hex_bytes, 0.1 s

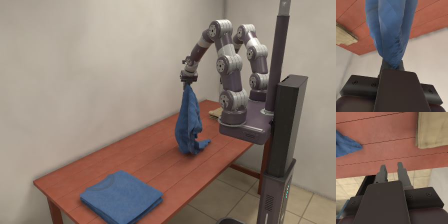R 407 578 1771, 0 100 0, 61 0 79, 28. L 102 460 1530, -14 87 48, -98 -6 -17, 9. Base. Camera 1690, -1 38 93, 100 2 0

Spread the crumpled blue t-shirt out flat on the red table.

800800800800800800B448AE85A86C7EE85A7F4F43800800800
